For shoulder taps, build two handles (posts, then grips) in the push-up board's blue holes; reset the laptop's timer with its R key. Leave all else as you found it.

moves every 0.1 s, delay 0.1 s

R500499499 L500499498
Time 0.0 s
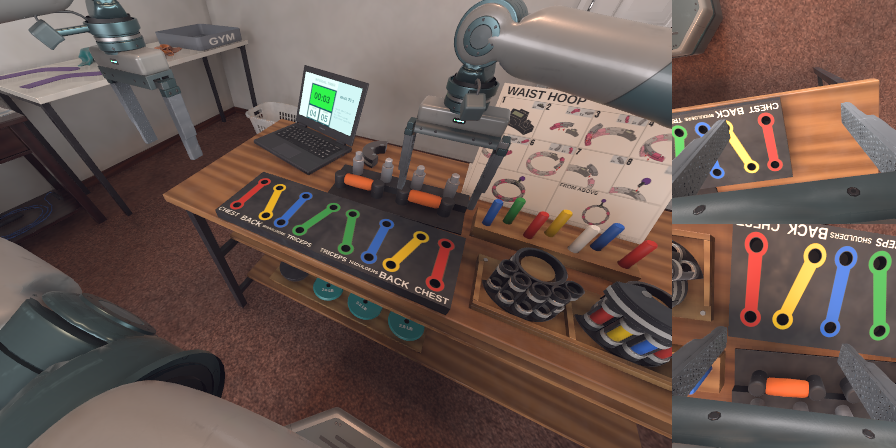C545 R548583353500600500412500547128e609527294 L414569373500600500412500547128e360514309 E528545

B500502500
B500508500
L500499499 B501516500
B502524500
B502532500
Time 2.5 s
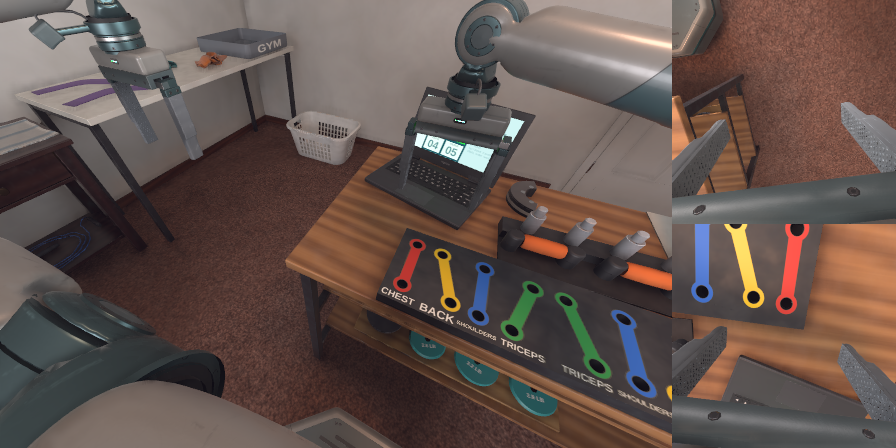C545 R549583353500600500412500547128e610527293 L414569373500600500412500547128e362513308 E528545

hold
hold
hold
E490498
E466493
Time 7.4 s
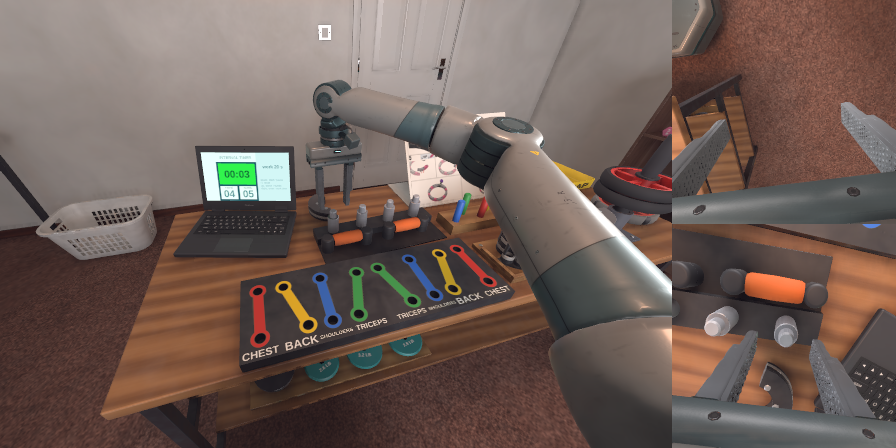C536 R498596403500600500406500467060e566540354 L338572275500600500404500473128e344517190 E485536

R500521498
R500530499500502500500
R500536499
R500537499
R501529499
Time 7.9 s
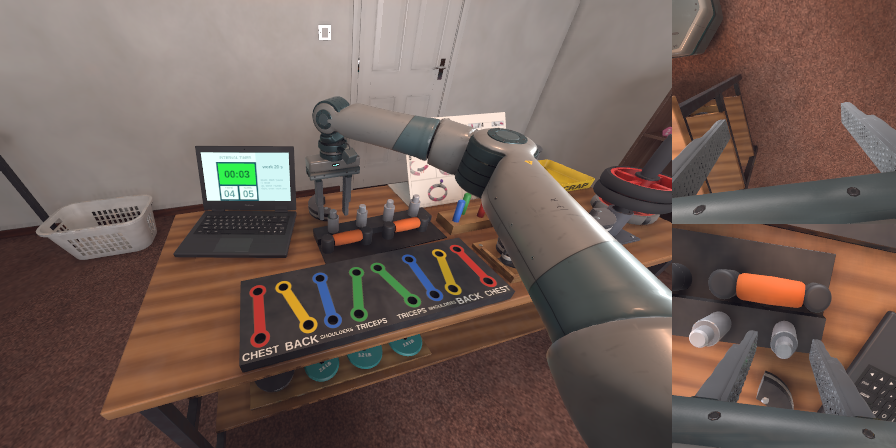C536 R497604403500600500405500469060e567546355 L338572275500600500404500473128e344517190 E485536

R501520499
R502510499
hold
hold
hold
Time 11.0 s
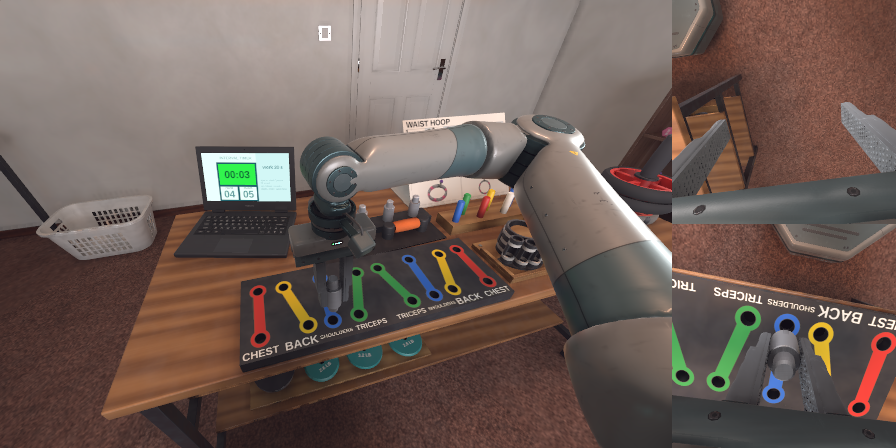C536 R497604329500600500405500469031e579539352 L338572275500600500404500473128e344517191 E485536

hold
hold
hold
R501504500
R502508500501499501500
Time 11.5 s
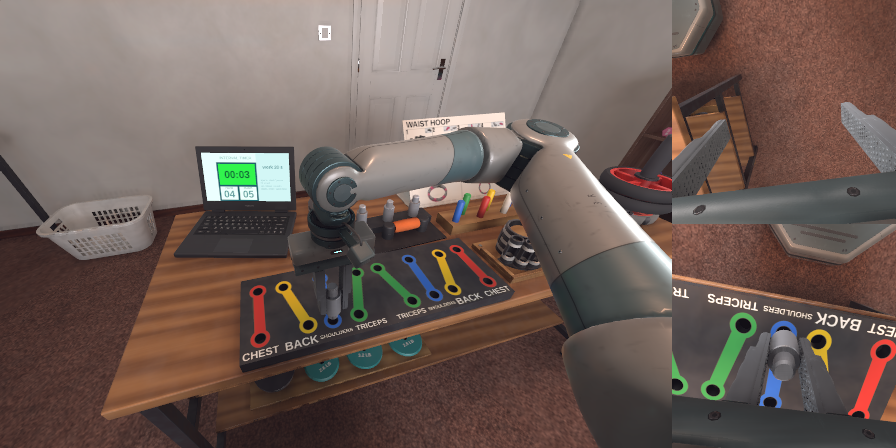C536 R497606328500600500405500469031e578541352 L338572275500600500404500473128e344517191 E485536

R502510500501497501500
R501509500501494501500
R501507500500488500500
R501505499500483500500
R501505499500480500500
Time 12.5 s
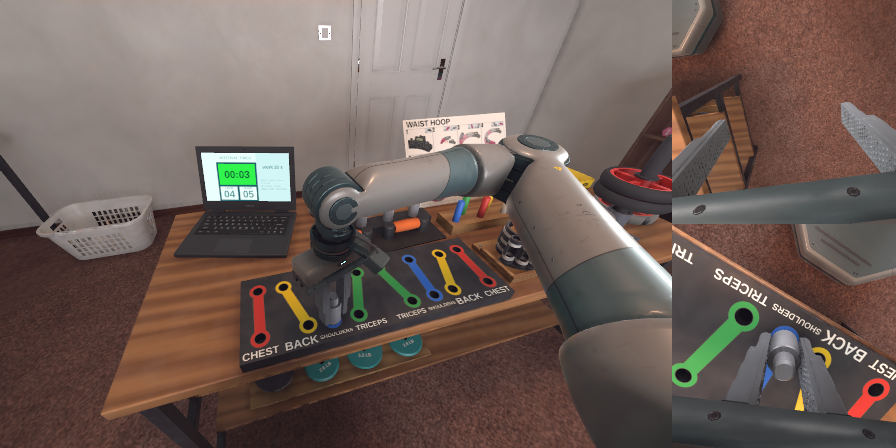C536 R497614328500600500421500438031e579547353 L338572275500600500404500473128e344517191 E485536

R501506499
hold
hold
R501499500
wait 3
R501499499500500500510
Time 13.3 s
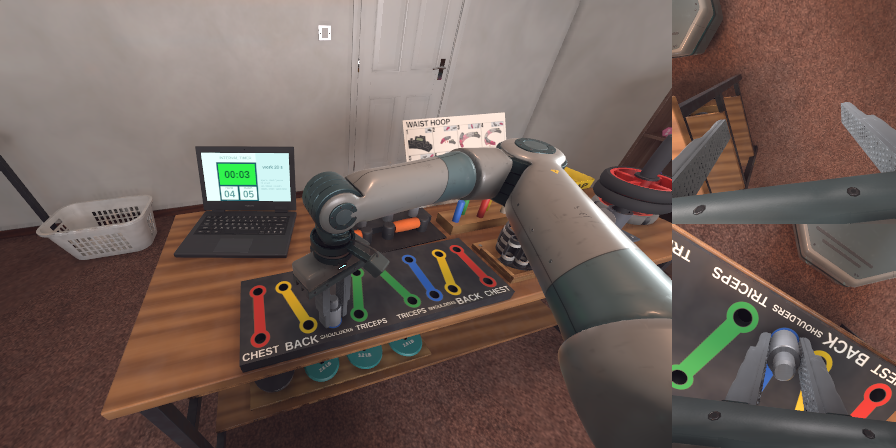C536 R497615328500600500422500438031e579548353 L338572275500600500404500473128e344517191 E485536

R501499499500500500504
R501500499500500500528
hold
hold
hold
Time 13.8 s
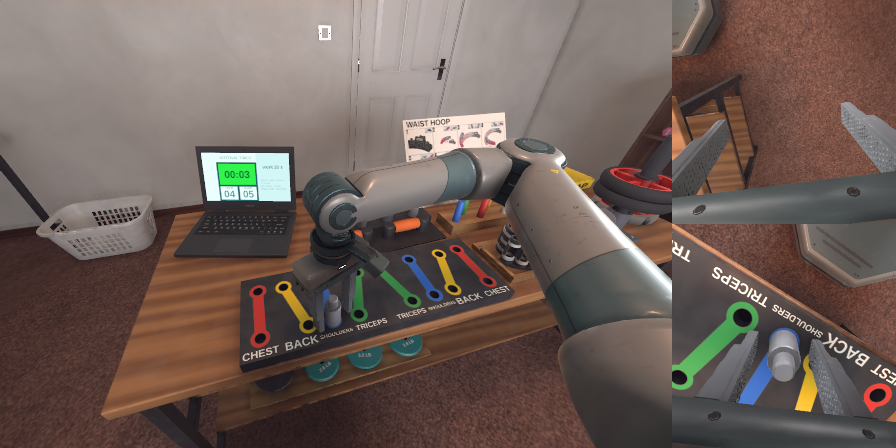C536 R497615328500600500422500438060e579548353 L338572275500600500404500473128e344517191 E485536

hold
R501495499
R500489499
R500476499
R501462500
R503453507500501500500
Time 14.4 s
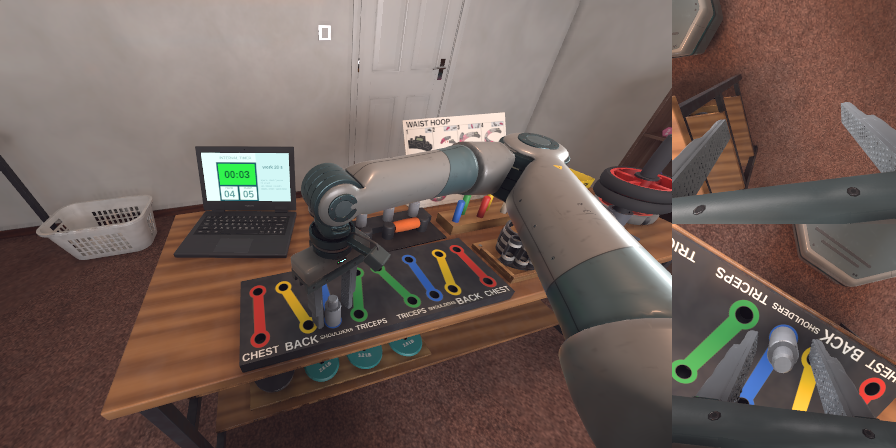C536 R497610328500600500422500438060e578546353 L338572275500600500404500473128e344517191 E485536

R506451518500503500500
R510461533500505500500
R514473547500507500500
R516486557500508500500
R516494562501508500500
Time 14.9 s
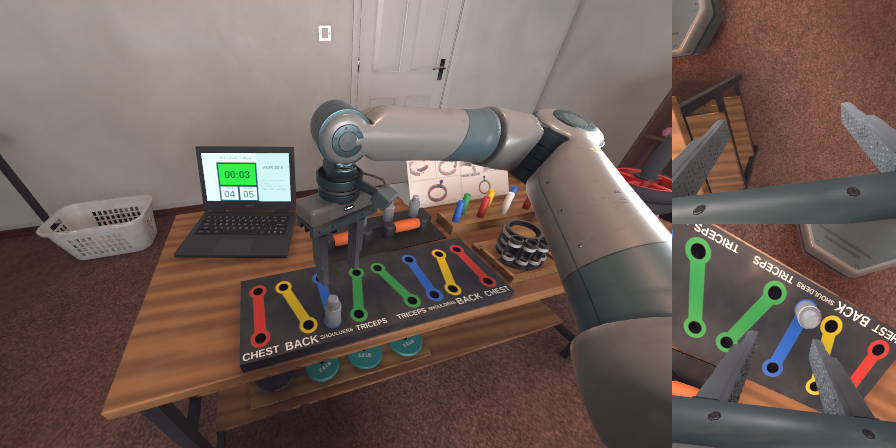C536 R500593341500600500418499443060e584537350 L338572275500600500404500473128e344517191 E485536

R517498563501507500500e512504497
R517500562501507500500
R517500563501507500500
R517501563501507500500
R517502563501508500500
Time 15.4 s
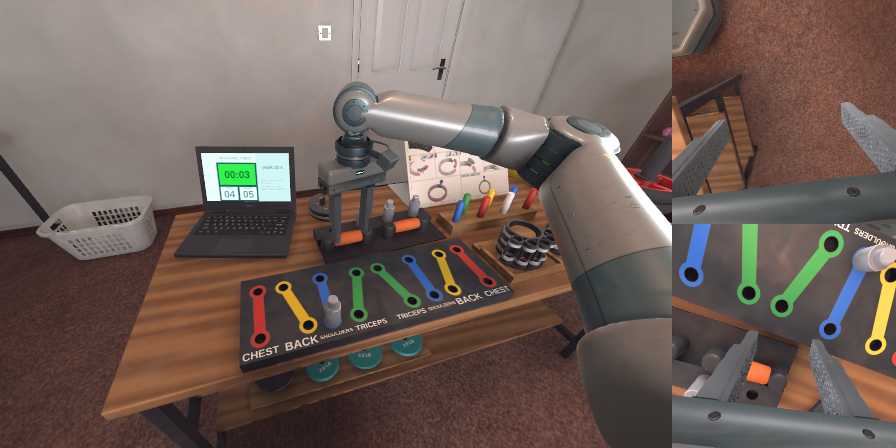C536 R507592366499600499413499451060e589539349 L338572275500600500404500473128e344517191 E485536

R517502563501508500500
R517501563501508499500e486499504
R517501562502507499500
R516502559502507500500
R514505554502506500500
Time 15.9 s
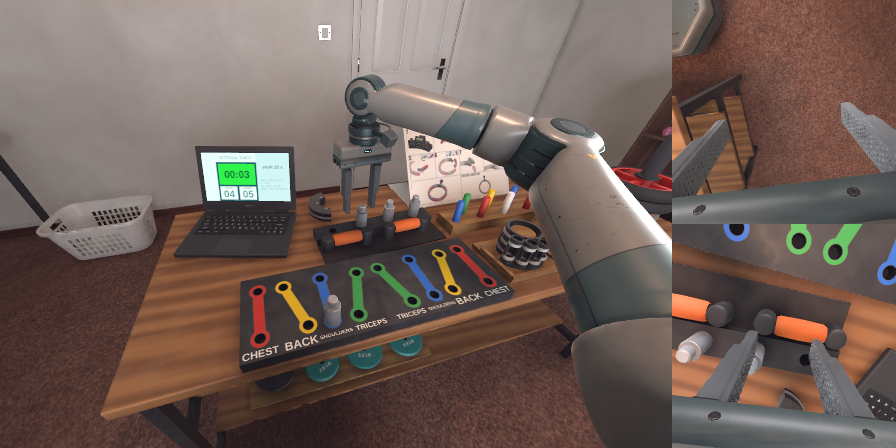C536 R514593394500600499407499462060e585540350 L338572275500600500404500473128e343517190 E485536

R511508540502505500500
R506511524
R503510511501502500500
R501506504501501500500
hold
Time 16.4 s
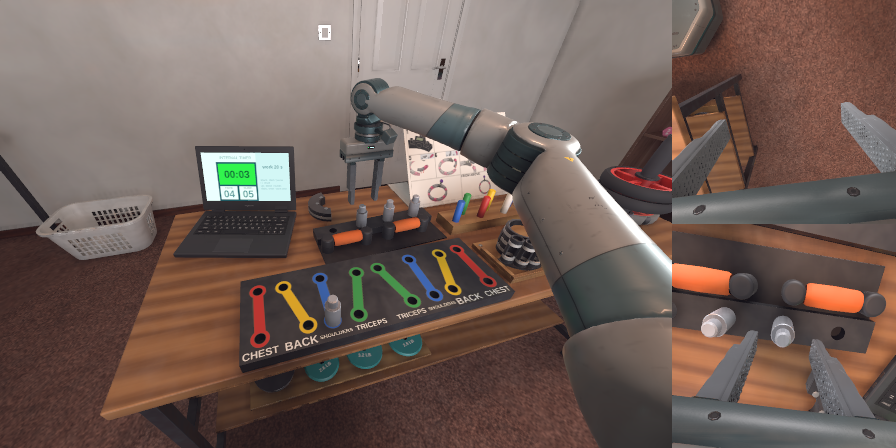C536 R518597410499600499405499469060e580542352 L338572274500600500404500473128e344517190 E485536

hold
R501499499
hold
hold
hold
R502499499
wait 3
R501504500
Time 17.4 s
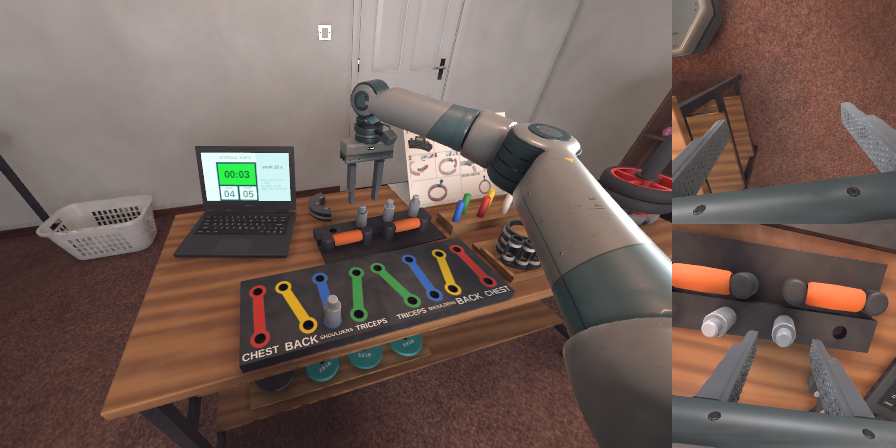C536 R518597410500600500405500469060e580542352 L338572275500600500404500473128e344517190 E485536

R502510500
R502521499
R502530499500500499500
R501536499e499516502
R501536499
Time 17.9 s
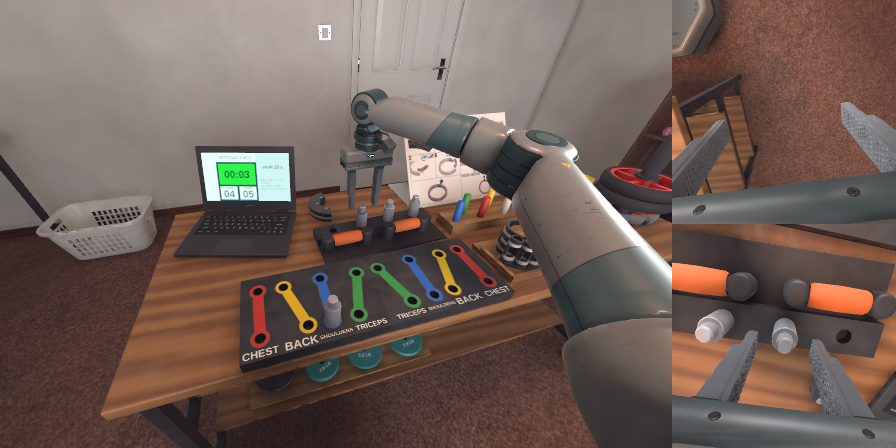C536 R518603410500600500405500469060e580546352 L338572275500600500404500473128e344517190 E485536

R501529499
R502520499
R501510499
R501504499
hold
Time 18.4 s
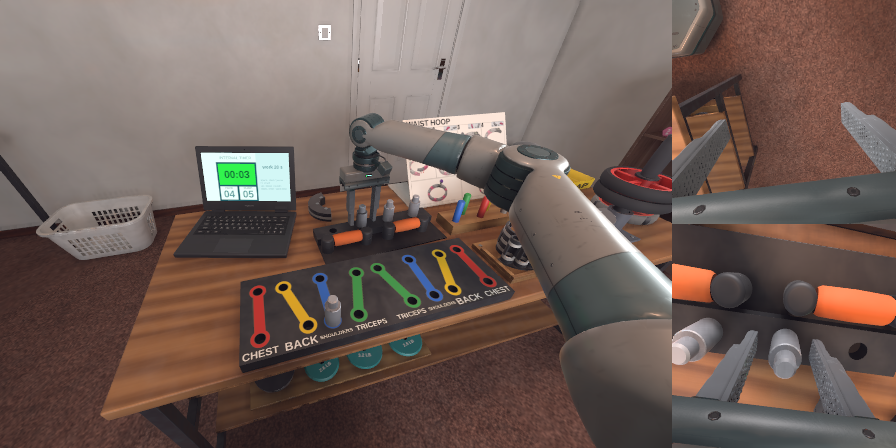C536 R518615410501600500405501469060e581551353 L338572275500600500404500473128e343517190 E485536

hold
R501499499500500501460
R501499499500500501460
R501499499500500500460
R501499500500500500490
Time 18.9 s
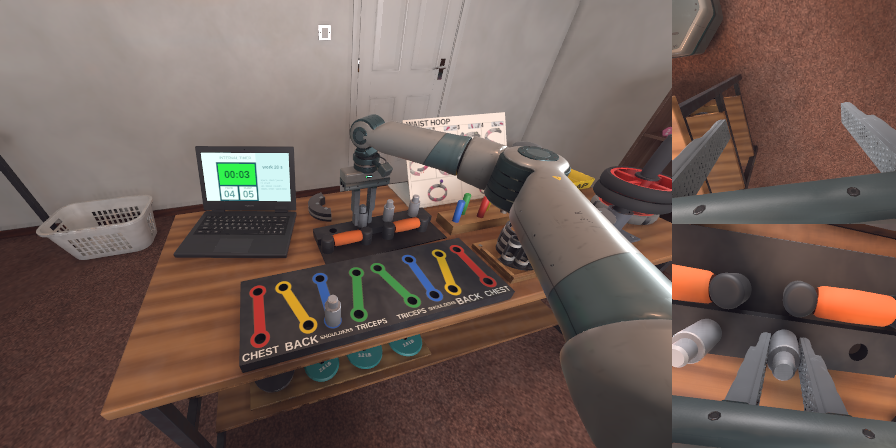C536 R518615410500600500405500469031e581551353 L338572275500600500404500473128e344517190 E485536

R501496500500500500490
R501490499500500500490
R500479498
R499467496
R495460488
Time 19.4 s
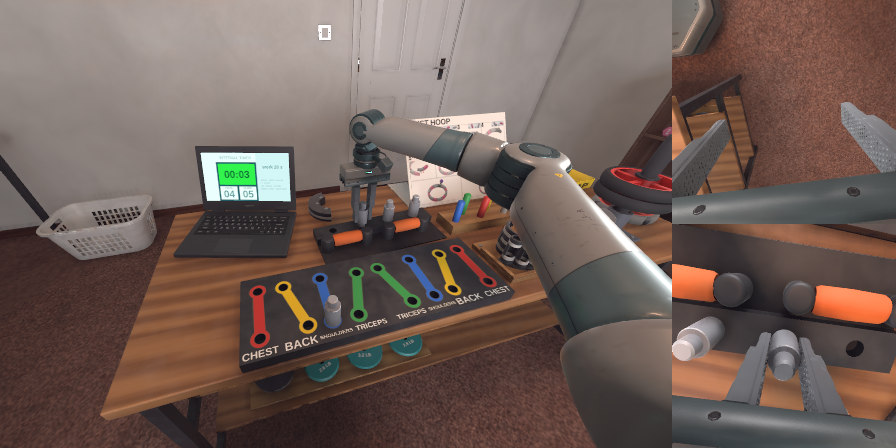C537 R518613410500600500405500469031e581550352 L338572274500600500404500473128e343517190 E485536

R488458475e501478497
R481465461e501481498
R476475451e501485498
R473486446
R472493444
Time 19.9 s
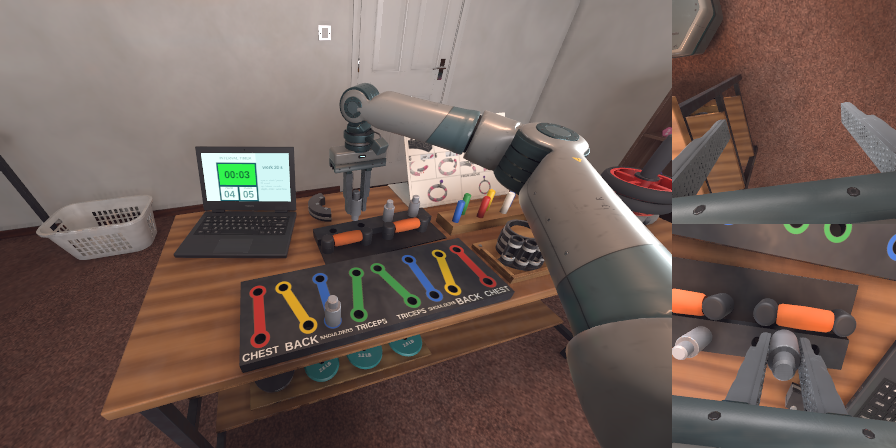C536 R511596396501600501405501469031e582542351 L338572275500600500404500473128e343517190 E485536

R472497443
R471500443
R471503443
R471507443e483500504
R474514448e484502504
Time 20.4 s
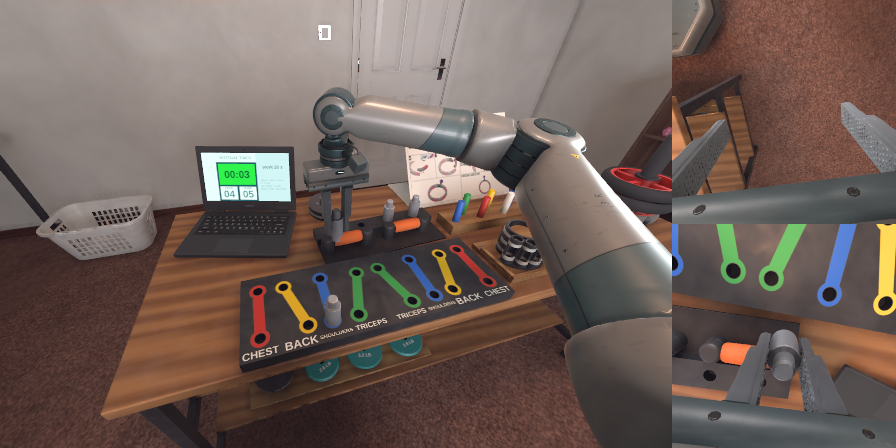C536 R498596372501600501405501469031e580540352 L338572275500600500404500473128e344517191 E485536

R478521455
R485525468
R491523481
R497515491
R500507497
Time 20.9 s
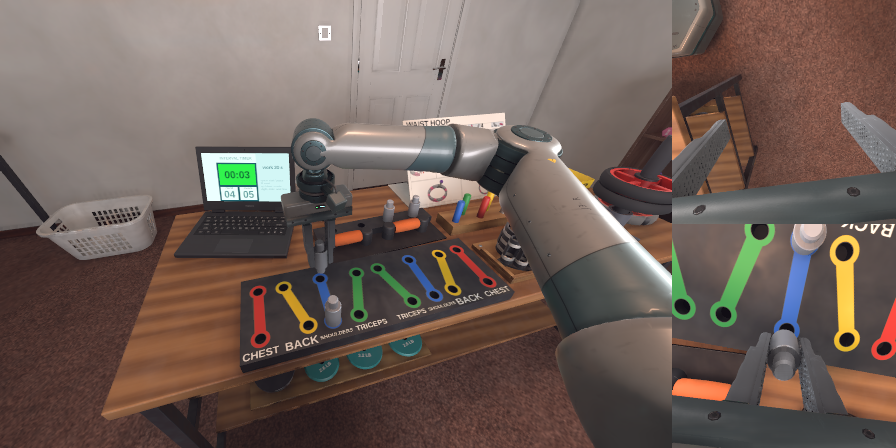C536 R490605356501600500405501469031e574543353 L338572275500600500404500473128e344517191 E485536

hold
hold
hold
R500503499
R500507499500499501500
R500510499500497501500
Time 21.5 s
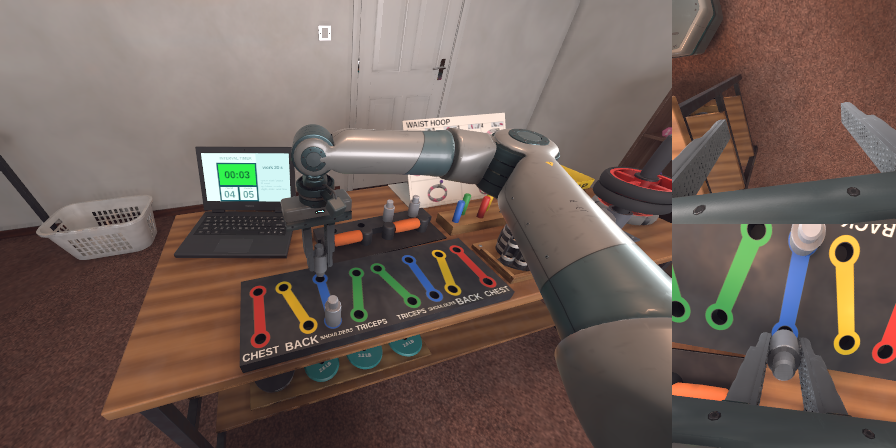C536 R490607356500600500405500469031e574545354 L338572275500600500404500473128e344517191 E485536

R501509500500494500500
R501507500500489500500
R501505499500484500500
R501504499500480500500
R501505499500479500500
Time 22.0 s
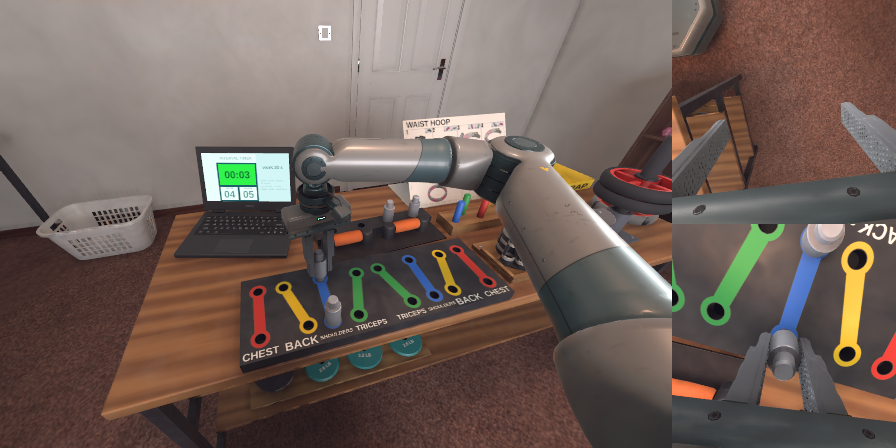C536 R489611356500600500411500455031e574548354 L338572275500600500404500473128e344517191 E485536

R501507500500483500500
R501508500501488500500
R501509500
R501509499
R501506499
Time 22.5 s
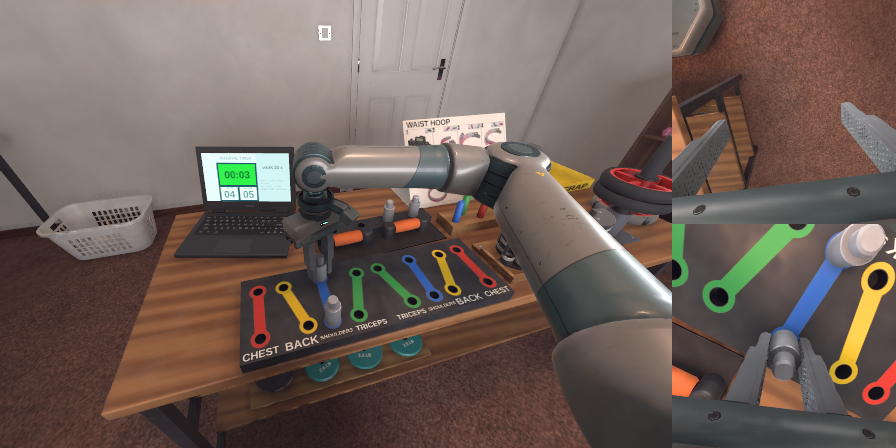C536 R489615356500600500422501437031e574550354 L338572275500600500404500473128e344517191 E485536

hold
hold
R501499500
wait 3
R501499499500500500510
R501499499500500500504
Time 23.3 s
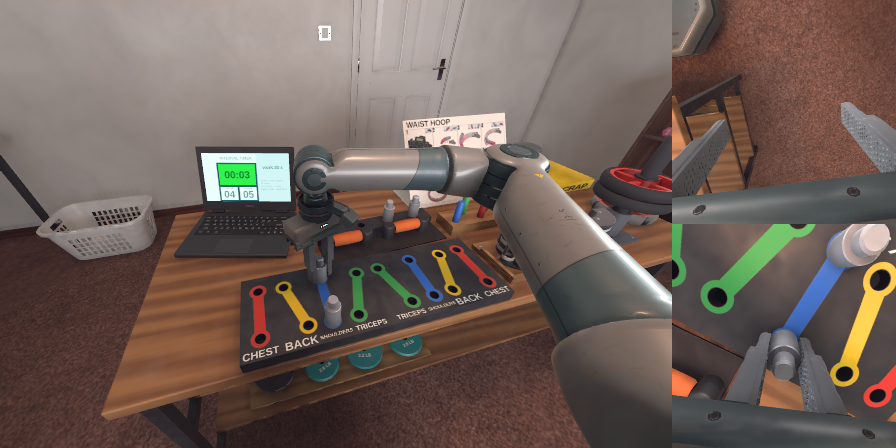C536 R489616356500600500422500437031e574551354 L338572275500600500404500473128e344517191 E485536

R501500499500500500528
hold
hold
hold
R501498499
R501494499
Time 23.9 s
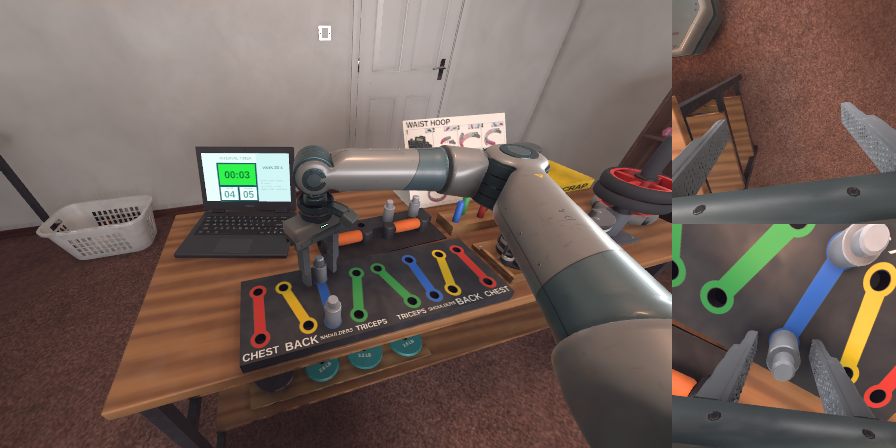C536 R489616356500600500422501437060e574551354 L338572275500600500404500473128e344517191 E485536

R501488499500500501500
R501474500
R502459500
R507450508500502500500
R516451518500505500500
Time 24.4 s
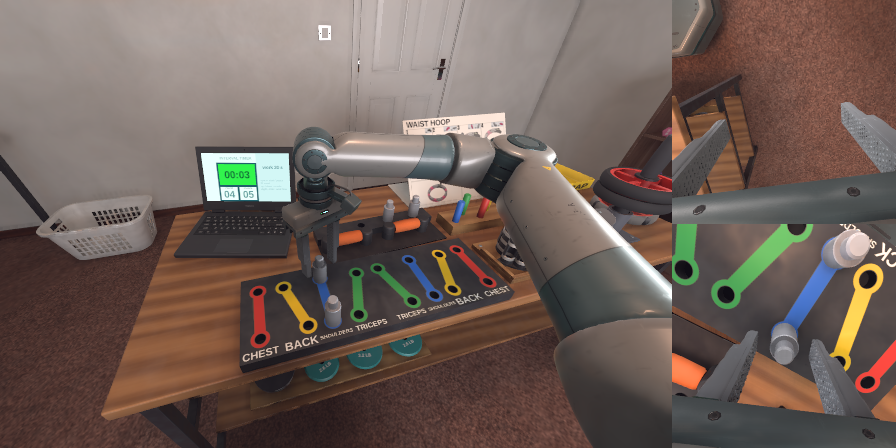C536 R490608356500600500422500437060e575547354 L338572275500600500404500473128e344517190 E485536

R527462531500507500500
R537476542500508500500
R542488549500508500500e526496493
R544496552500508500500
R544499552500508500500
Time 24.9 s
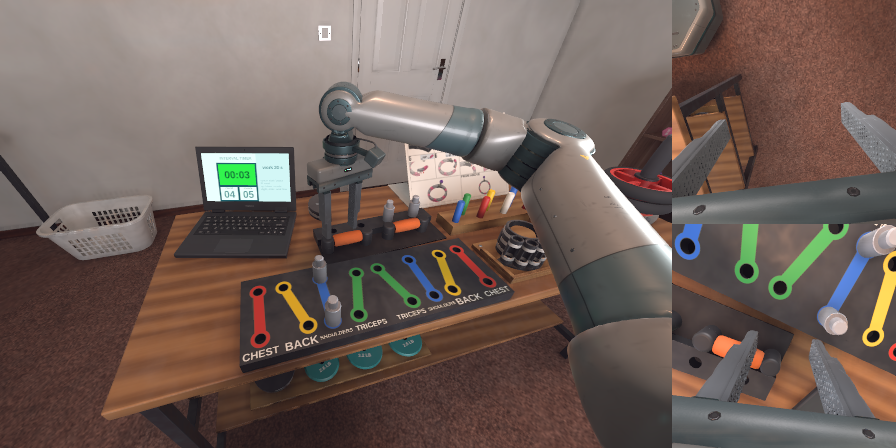C536 R503593373499600500416499446060e583540351 L338572275500600500404500473128e343517191 E485536

R544500552501508500500
R544501552501508499500
R545501552501508499500
R545501552501508499500e504500499
R544501552501509500500e502499499
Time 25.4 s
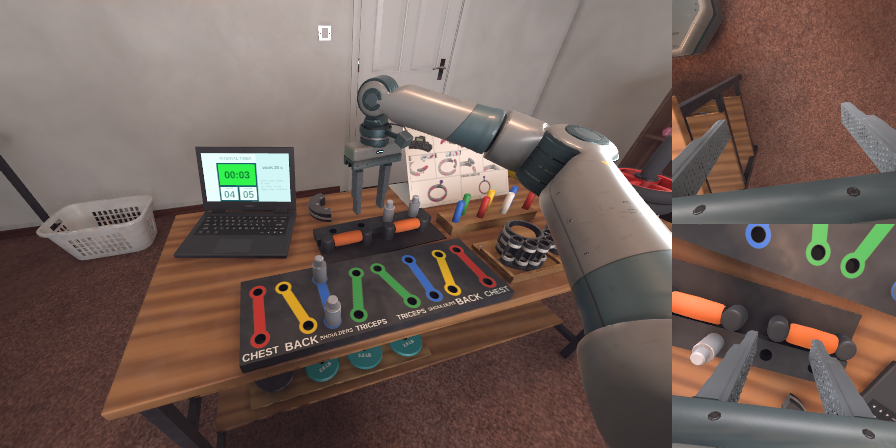C536 R522593396500600499410499457060e591542349 L338572275500600500404500473128e343518190 E485536

R542502550501508500500
R538504546501508500500
R529508535501506499500
R518512522501504499500
R508510509
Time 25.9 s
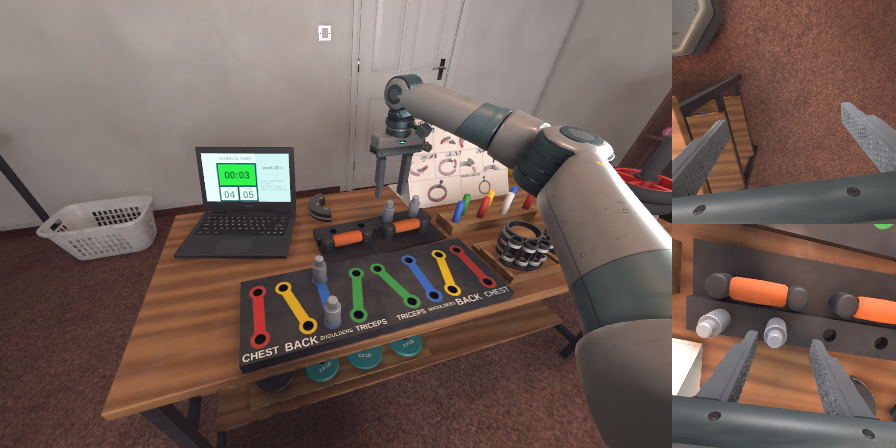C536 R538595416499600499405499468060e590542349 L338573275500600500404500473128e343518190 E485536

R503505503
hold
hold
hold
R501504499
R501510499
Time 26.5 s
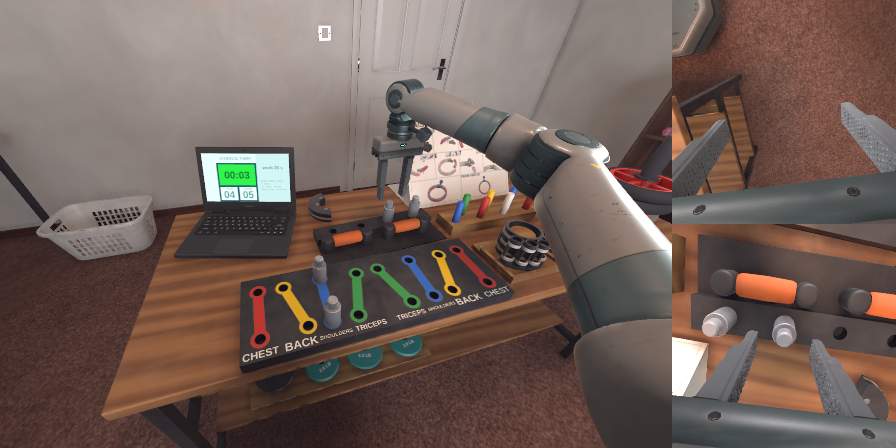C536 R540597417500600500405500468060e589544350 L338573275500600500404500473128e343518190 E485536

R501521499501501500500
R501530499
R501536499
R501536499e501516501
R501529499
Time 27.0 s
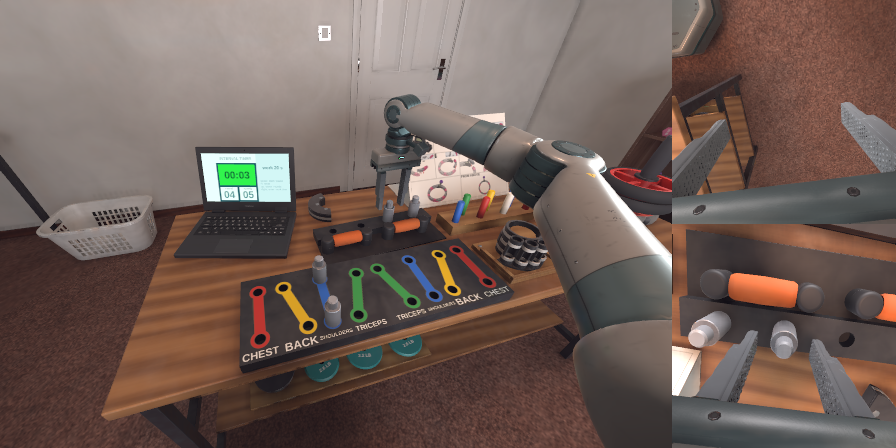C536 R540607417500600501405500469060e591549350 L338573275500600500404500473128e343518190 E485536

R500519499
R500509499
hold
hold
hold
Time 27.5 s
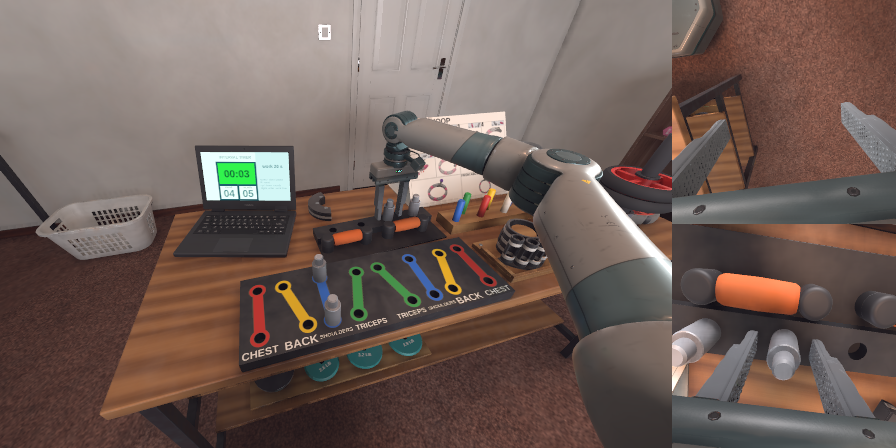C536 R539615417500600501405500469060e591552349 L338571274500600500404500473128e344517190 E485536

R501499499500500501460
R501499499500500500460
R501499499500500500461
hold
R501496500
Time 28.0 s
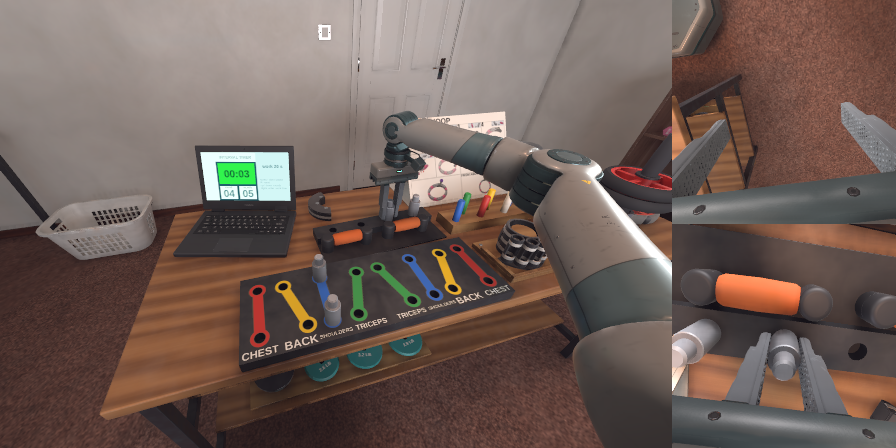C536 R539615417500600501405500469031e592552349 L338572275500600500404500473128e344517190 E485536

R501490500
R501479499
R501466498
R502459490
R505459475
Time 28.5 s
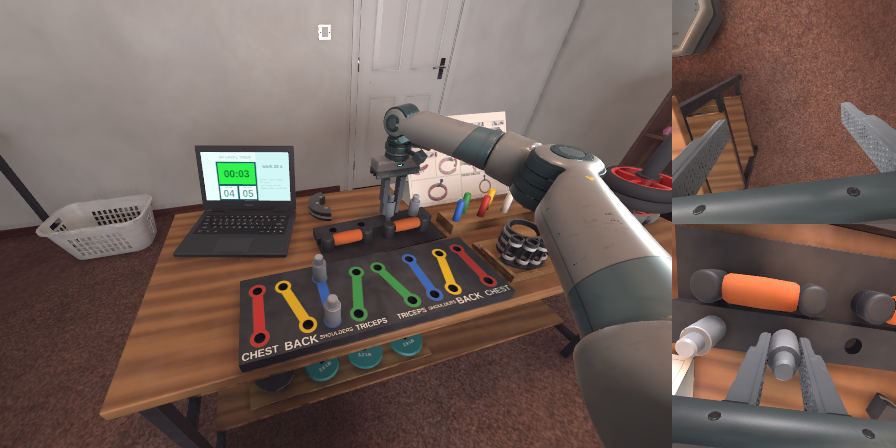C537 R540611417500600501405500469031e591549349 L338572274500600500404500473128e344517190 E485536

R509468459e531486486
R512480447e541491481
R513491439
R513499436
R513503435
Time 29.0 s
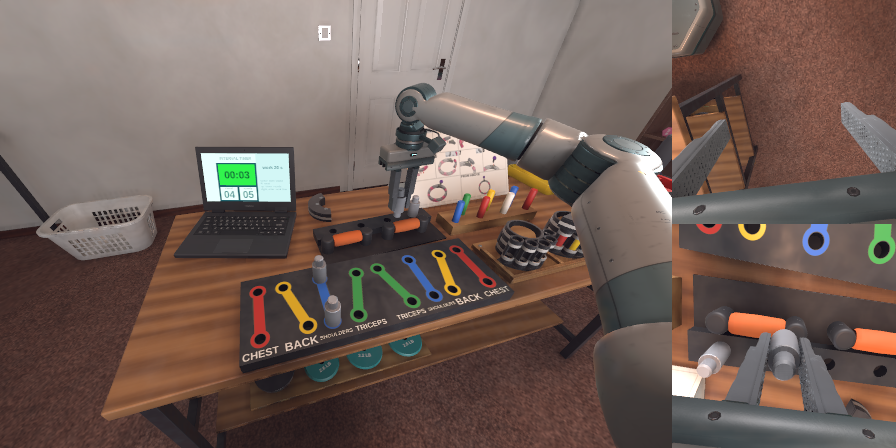C536 R543597400500600502405501469031e605544343 L338572275500600500404500474128e343518190 E485536

R514504435
R514504435e536503475
R513504435e533501475
R513504435
R513505435
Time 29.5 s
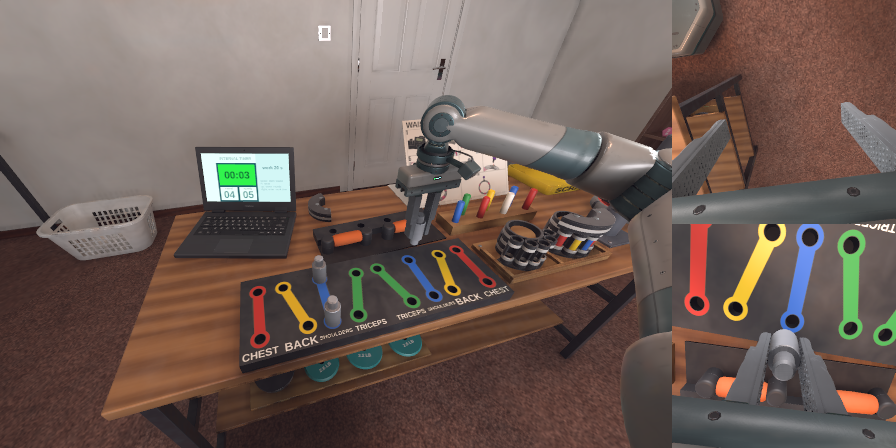C536 R548599372500600502405501469031e622546332 L338572275500600500404500473128e343518191 E485536

R512508439
R511514444
R509517457
R506518473
R503514487
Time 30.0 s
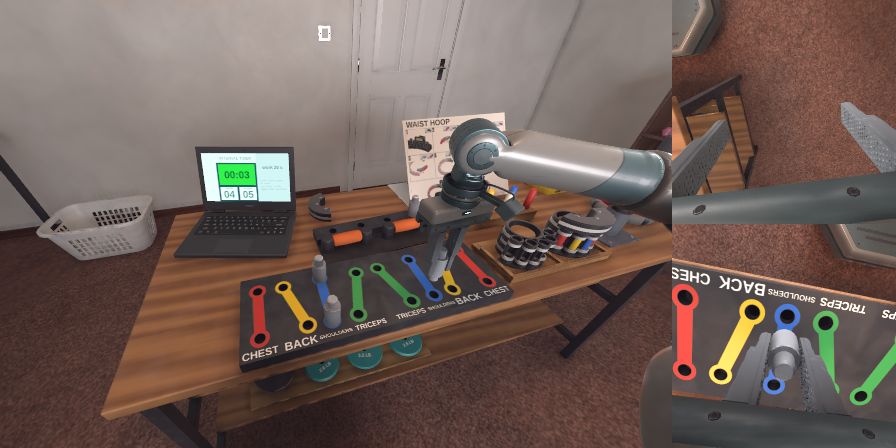C536 R553603347500600502405501469031e633548322 L338572275500600500404500473128e343517191 E485536

hold
hold
hold
hold
R501503499
R501506500500499500500
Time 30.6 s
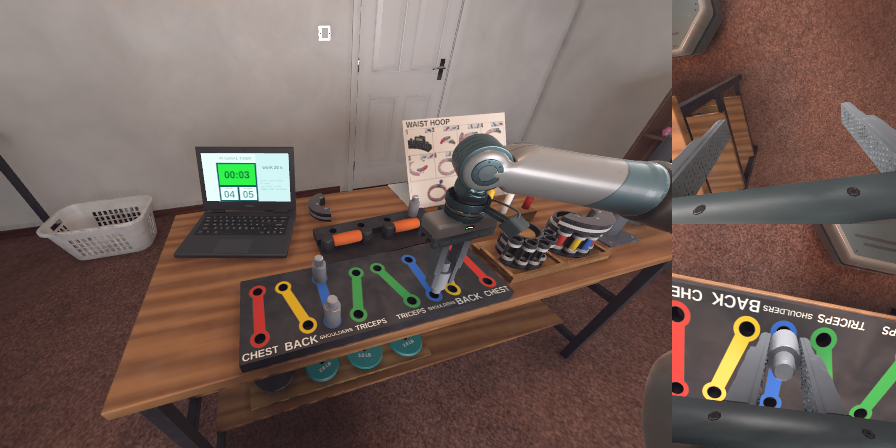C536 R554607344500600500405500469031e635550321 L338572275500600500404500473128e343517191 E485536

R501509500500497500500
R501508500500494500500
R501507499500488501500
R500505499500483501500
R500504499500480500500e499500501
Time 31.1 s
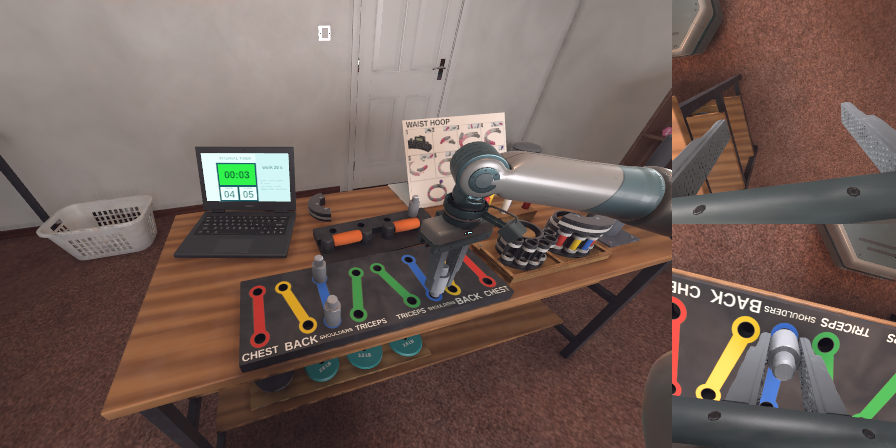C536 R554610344500600500407500462031e635552320 L338572275500600500404500473128e343517191 E485536

R500505500500480500500e499499501
R501507499500483500500
R501509499500488500500
R501509499
R500509499
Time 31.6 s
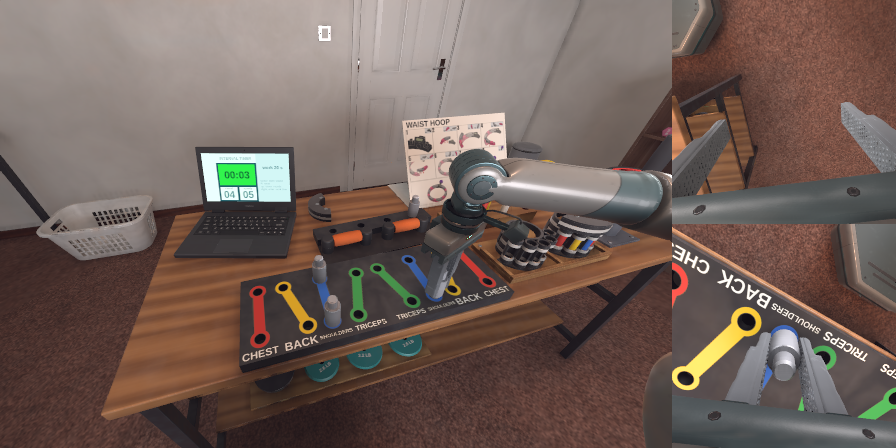C536 R554614344500600500421500439031e635552320 L338572275500600500404500473128e343517191 E485536

R500506499
hold
R501502499
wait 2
R501499500500500500500
hold
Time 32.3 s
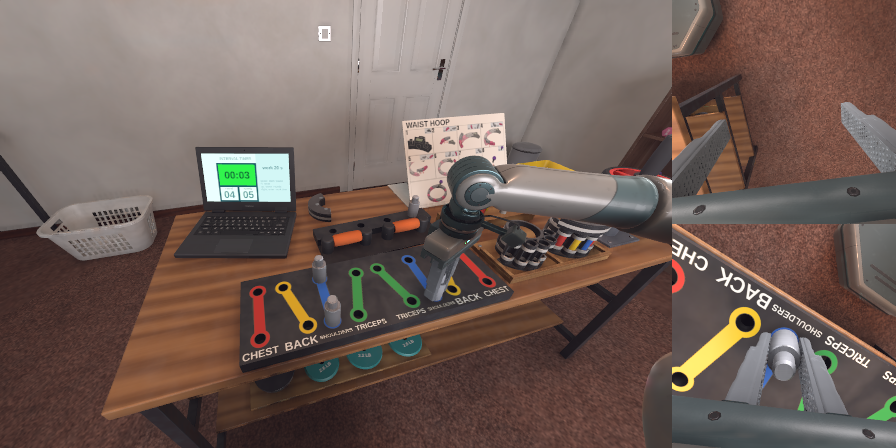C536 R554616344500600500422500437031e635553320 L338573275500600500404500473128e343517191 E485536

hold
hold
R500500499500500500510
R500500499500500500504
R500500499500500500520
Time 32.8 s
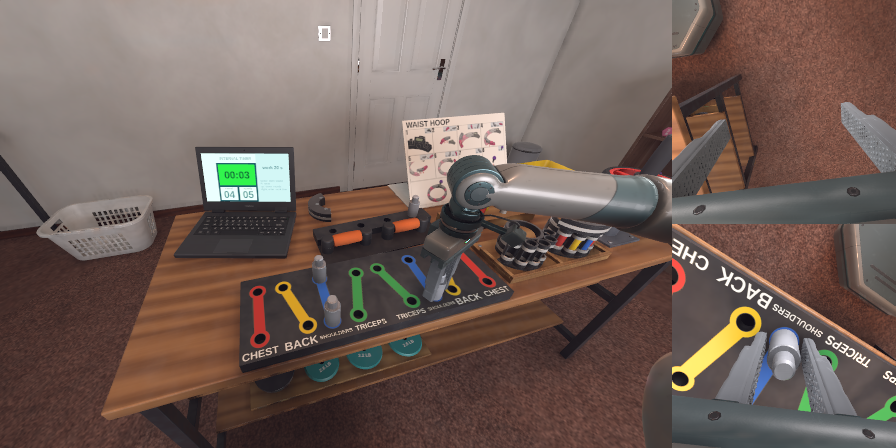C536 R554616344500600500422500437037e635553320 L338572275500600500404500473128e343517191 E485536

hold
hold
hold
hold
hold
R501497499
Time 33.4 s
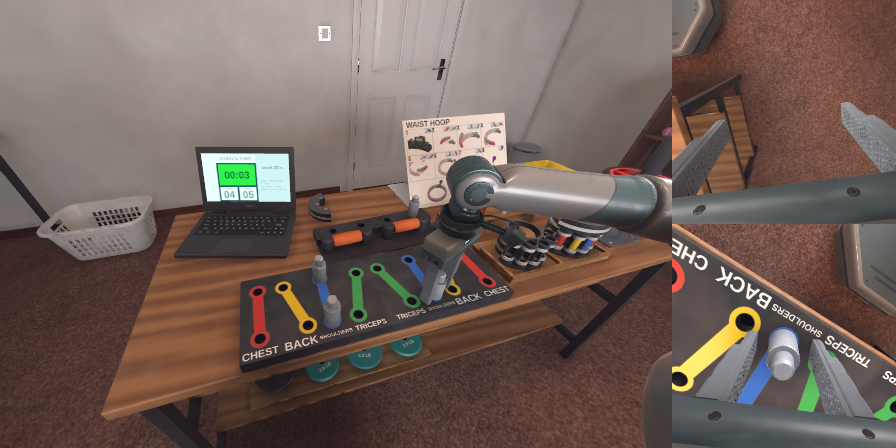C536 R554616344500600500422500437060e635553320 L338572275500600500404500473128e343517191 E485536

R501492499
R501481499
R501465499
R501453504500501500500
R502450517500503500500
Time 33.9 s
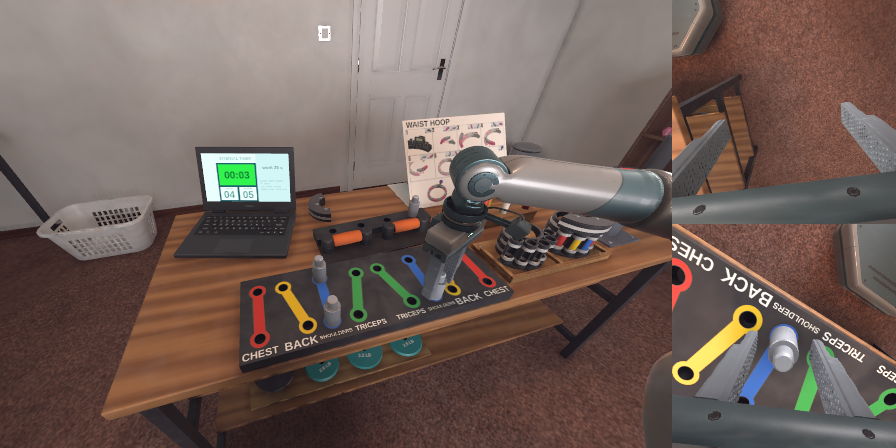C536 R554610344500600500422500437060e635551320 L338572275500600500404500473128e343517191 E485536

R503457533500506500500
R505470550500507500500e484486514
R506483560500508500500
R507493566500508500500
R507499568500508500500
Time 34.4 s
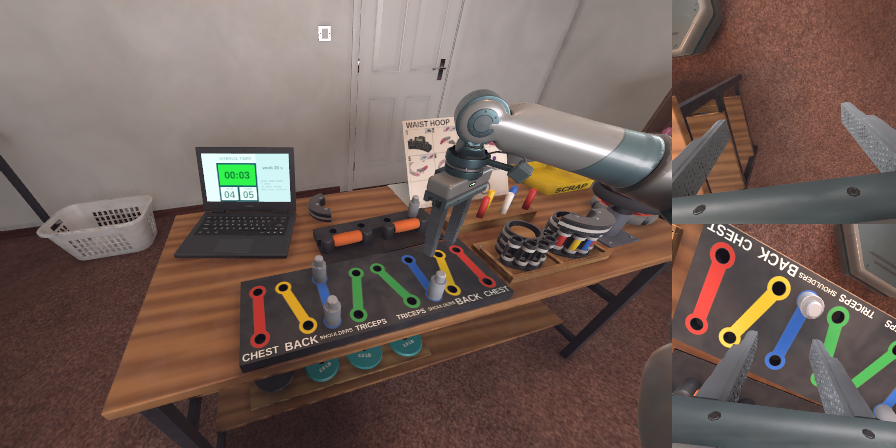C536 R555593360499600500417499444060e630545325 L338573275500600500404500473128e343517191 E485536

R507501569501508499500
R507501569501508499500
R506501569502509499500e468497524
R506501569502509500500e465495524
R507501568502508500500
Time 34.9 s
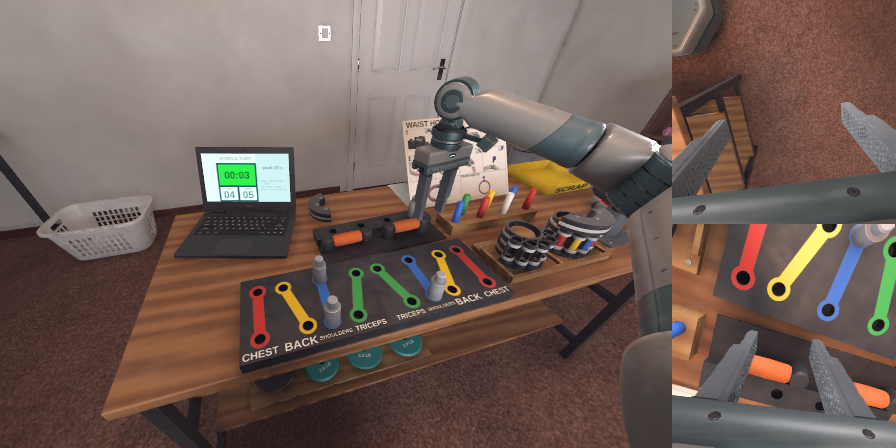C536 R558593390499600499411499455060e618545334 L338573275500600500404500473128e343518191 E485536

R507502567502508499500
R506504564502508499500
R505507554502507499500
R504511537502505499500
R503512520
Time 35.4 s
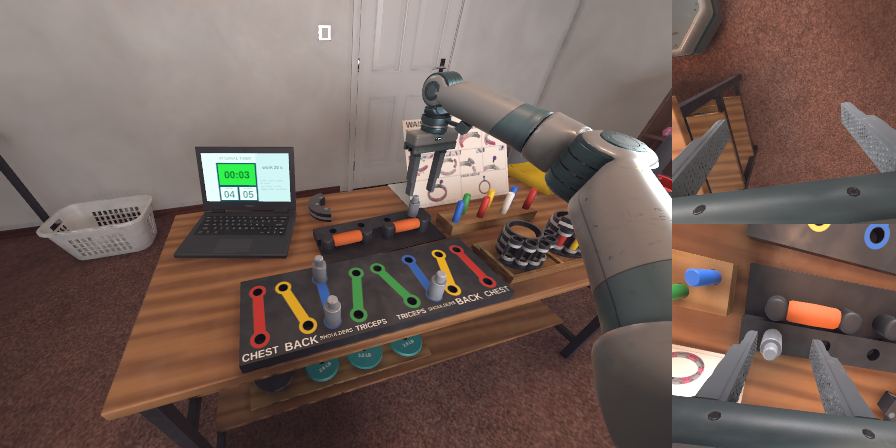C536 R560593417499600499406499465060e599543345 L338572275500600500404500473128e343517190 E485536

R503509509
hold
hold
R500500499500500500500
hold
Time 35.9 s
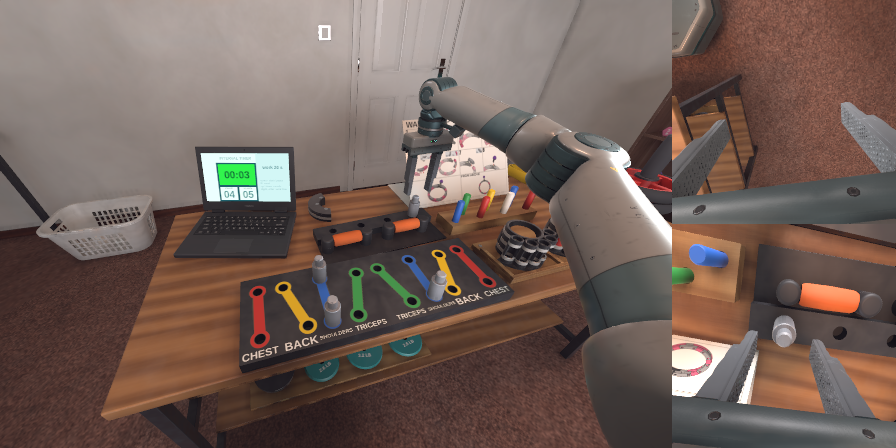C536 R561597424500600500405500468060e595544347 L338572275500600500404500473128e343518190 E485536

hold
R501504499
R501509499500501500500
R501520499
R501530499e502513501
R501536499e503516500
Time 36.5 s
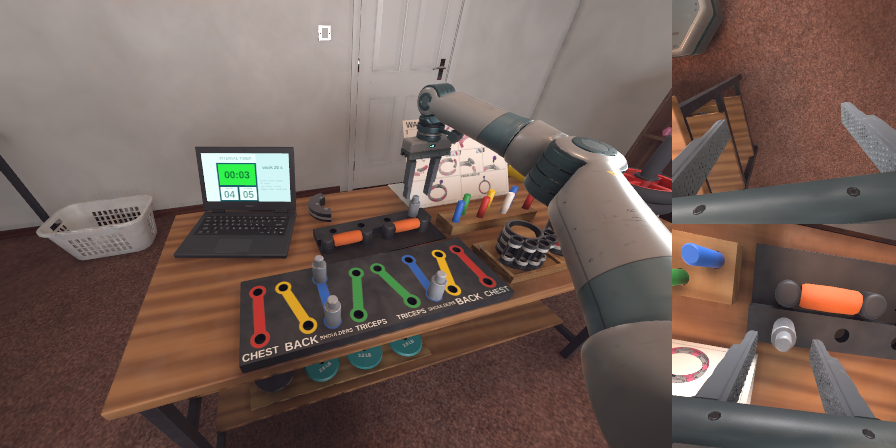C536 R561602424500600500405500469060e595546348 L338572275500600500404500473128e343518190 E485536

R501536499e503515499
R501529499e502515499
R501519499
R501510499
hold
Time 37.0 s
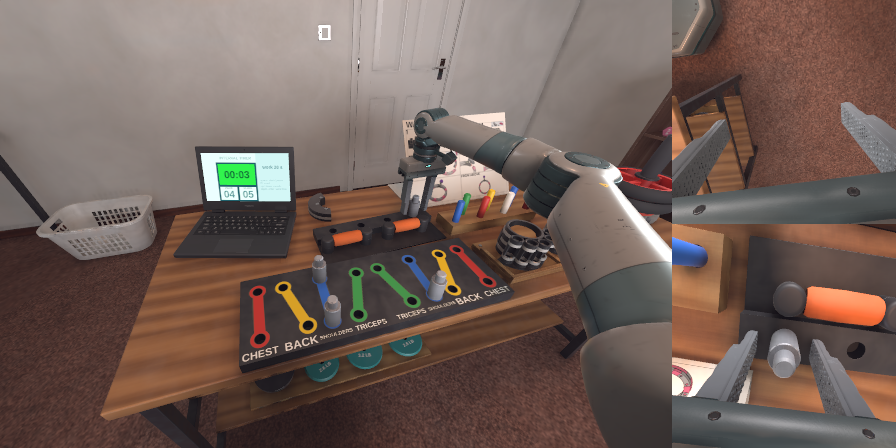C536 R561614424500600500405500469060e597552347 L338572275500600500404500473128e343517190 E485536

hold
hold
R501499499500500500460
R501499499500500500460
R500499499500500500460
R500499499500500500469
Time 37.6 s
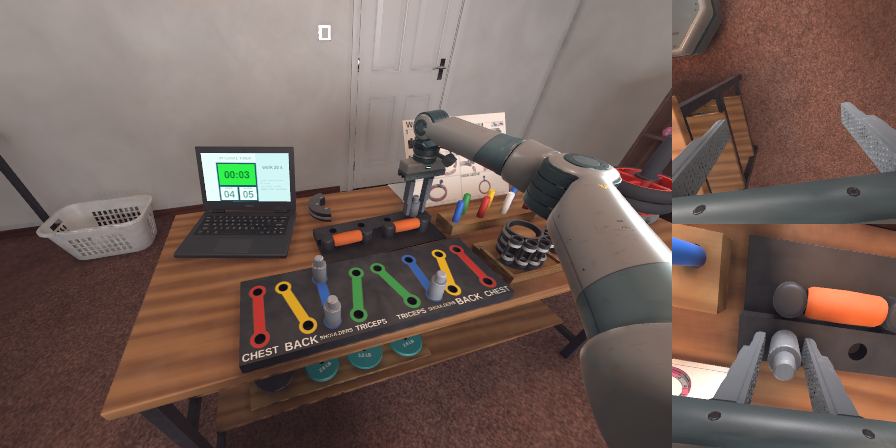C536 R561616424500600500405500469031e597553347 L338572275500600500404500473128e343517190 E485536

hold
hold
R501496499
R501490499
R501477499
R500463498
